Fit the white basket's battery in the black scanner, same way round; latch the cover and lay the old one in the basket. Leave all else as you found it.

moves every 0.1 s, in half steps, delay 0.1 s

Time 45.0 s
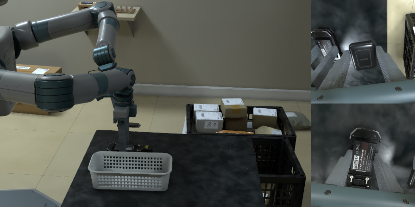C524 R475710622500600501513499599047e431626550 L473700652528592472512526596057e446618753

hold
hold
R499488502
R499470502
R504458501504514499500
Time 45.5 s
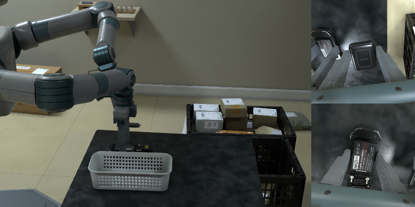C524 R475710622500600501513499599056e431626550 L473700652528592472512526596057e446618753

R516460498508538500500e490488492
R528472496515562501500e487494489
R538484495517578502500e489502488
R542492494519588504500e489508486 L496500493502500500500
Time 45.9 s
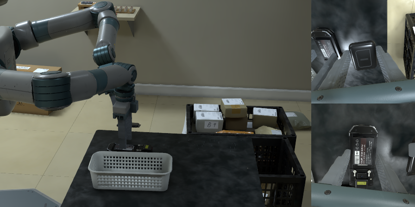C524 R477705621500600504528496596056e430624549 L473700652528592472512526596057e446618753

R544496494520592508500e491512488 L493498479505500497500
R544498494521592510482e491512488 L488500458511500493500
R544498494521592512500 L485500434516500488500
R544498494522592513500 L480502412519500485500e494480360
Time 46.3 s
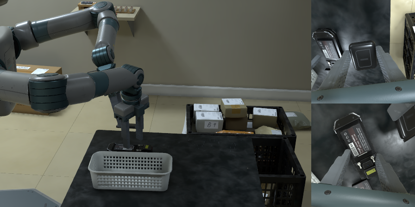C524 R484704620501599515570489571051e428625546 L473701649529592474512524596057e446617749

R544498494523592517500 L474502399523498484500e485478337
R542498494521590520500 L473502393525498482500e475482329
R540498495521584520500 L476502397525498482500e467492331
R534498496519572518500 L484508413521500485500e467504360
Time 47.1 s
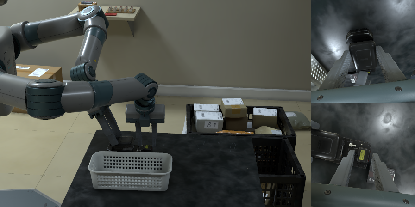C524 R496704618504594533600499491038e426628544 L469703623542591494513500599057e440614708

hold
R498498500
hold
hold
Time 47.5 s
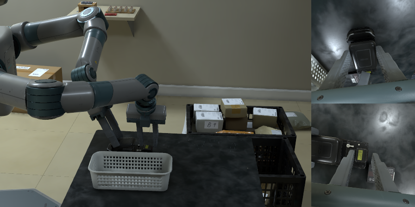C524 R497704618505594534599500487038e426628544 L470704622542591494513500599057e440614707

L504506499
L510514498
L510518498
L504518499
L496512501
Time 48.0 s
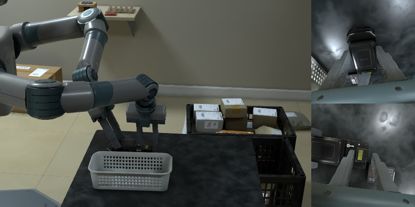C524 R497704618505594534599500487038e426628544 L471706622542591494513500599057e440616706

L493506504500500502500
L493504504502500508500
L495504503501500514500
L496504501503500520500
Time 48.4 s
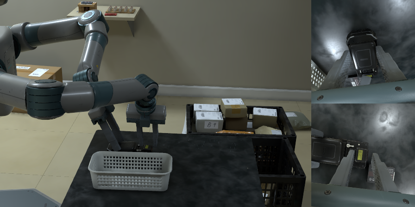C524 R497704618505594534599500487038e426628544 L470708622541591495513500599057e441618706

L498504500500502518500
L498506500501502514500
L499508502
L499508502
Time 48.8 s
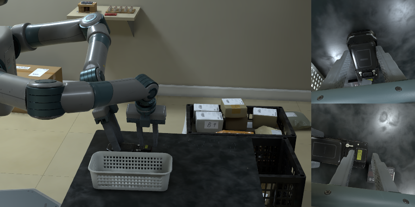C524 R497704618505594534599500487038e426628544 L470708622532595496513500599057e442621707

L498510500
hold
hold
R496510501
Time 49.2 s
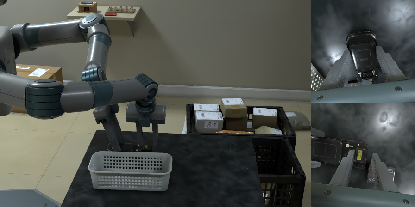C524 R496704618505594534599500487038e426628544 L470709622531595496514500599057e442621706

R494520501
R494524499
R496520499
R499510496
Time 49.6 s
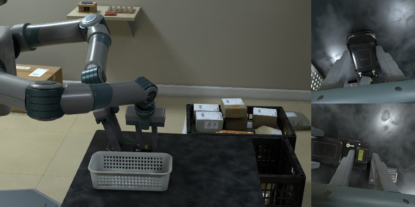C524 R496707618505594534599500487038e426629544 L470709622531595496514500599057e442621706

R498504492
R498504484
R495504479
R492502475498502500500
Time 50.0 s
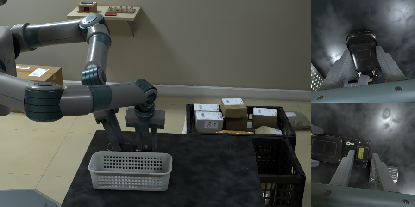C524 R496708617505594534599500487038e426630543 L470709622531595496514500599057e442621706

R490502476
R488500482
R486496491
hold
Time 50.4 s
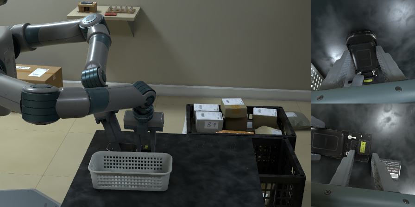C524 R495708614505594534599500486037e424631541 L470709622531595496514500599057e442621706

hold
R496490501
R501482504499498502500
R502478508489498505500
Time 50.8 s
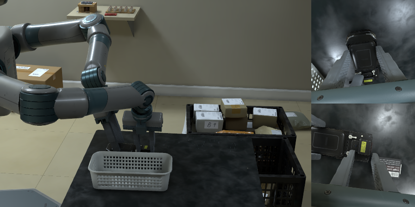C524 R494708613506594533599499486037e423631541 L470709622531595496515500599057e442621706

R503476512473498506500
R504484518450498507500e571440586
R505486523432500510500e590424621
R506488525420500508500e601422653
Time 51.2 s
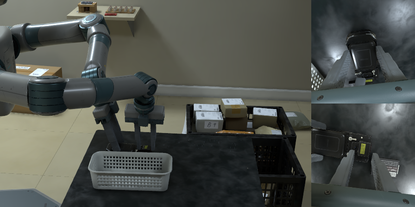C524 R495705615502598518599500487038e428626546 L470709622531595496515500599057e442621706

R508494525418500509500e602436671
R507500521428500507500
R504502518444500505500
R502506510464500502500
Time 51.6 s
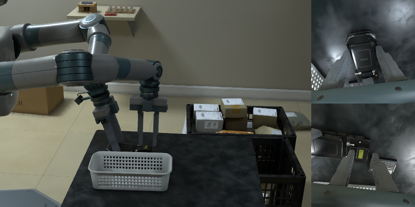C524 R496705618497597477599500487038e443615570 L470709622531595496514500599057e442622706

R499512506482500502500
R499516502
R499514502
R499508506
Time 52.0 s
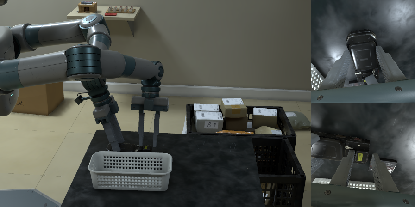C524 R496707619495594466599500487038e448614580 L470709622531595496514500599057e442622706

R500504510
R502502518 L500510502
R502502524
R501502529
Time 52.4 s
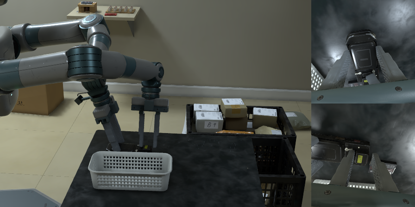C524 R496708621495594466599500487038e449615581 L470709622531595496514500599057e442622706

R496502528
R492500518
R488498511
R489498507
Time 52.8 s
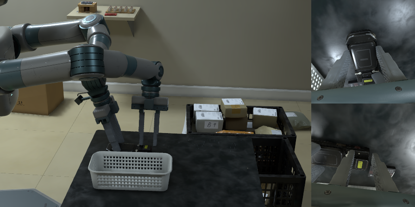C524 R496708624496594466599500487038e450615584 L470709622531595496514500599057e442622706

R493496506
R499490502
R502484501
R502484500
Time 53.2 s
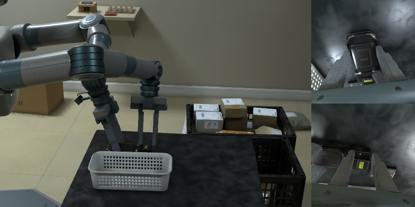C524 R495708625496594466599500487038e450615584 L470709622531595496514500599057e442621706

R502488500
hold
hold
hold
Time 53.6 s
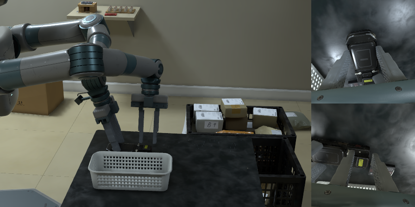C524 R496706624496594466599500487038e450614584 L470709622531595496514500599057e442622706

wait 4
R500500500
hold
hold
R500480500500498500500 L500504502498500500513
R501464498503490503500 L500496502
R507462488508470508500 L500476502e499486502
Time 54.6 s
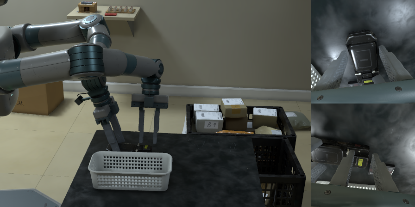C524 R496705624495594466599500488038e450614584 L470709622530595496514500599070e442622706

R513472478514448515500 L496454507
R518486471519430518500 L489444533496500501500
R523496468521420520500e485520452 L484444563492500502500
R525500467521416520500e483522453 L481454597489500505500
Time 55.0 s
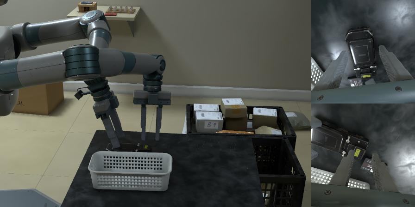C524 R499701621497596472598508516038e447614579 L470703624530595495514501599070e442618708

R525500467521414518519 L475462615487500505500
R525498465520412514500 L472468626487500505500e513474651
R524498464521410512500 L470472628487500505540e505478655
R524498464521410510500 L472474626487500505540e499486654
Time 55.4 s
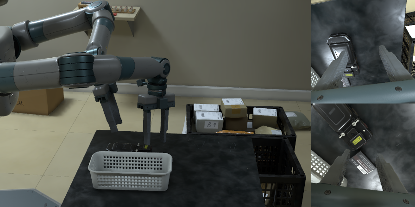C524 R503702615498598483579512560057e444617571 L467697641528595488514509599070e445612729

R525500465520410508500 L472476619487500505540e491490648
R525500467520412506500 L476480600489500505522
R523498468517418504500 L481484578491500504500
R520498473515430501500 L487490548
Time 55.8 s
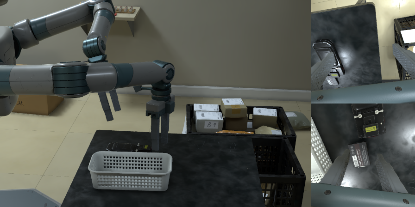C524 R507702610499600493542506591057e441621563 L463694659526595481513516598128e444609753

R513498478512446499500
R507498488508466498500
R503498493
L499498502
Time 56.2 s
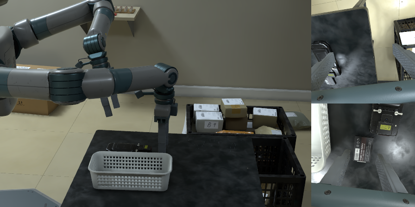C524 R509702606500600500514500599057e439625559 L462693663525594479513518597128e443610760

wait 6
R497496503
hold
hold
R496508501
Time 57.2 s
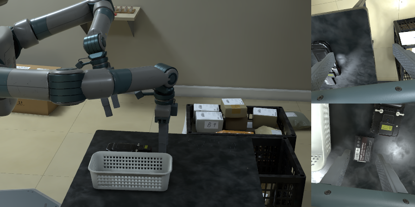C524 R509702606500600500513500599057e439625559 L462693663525595479513518598128e443609760

R494522501
R492542502
R492552502
R494550501e507524503
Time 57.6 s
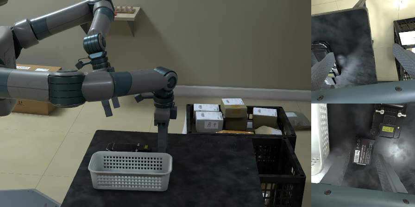C524 R509706606500600500513500599057e439626559 L462693663525595479513518598128e443609760

R495542503e508514506
R497526503e505510505
hold
hold
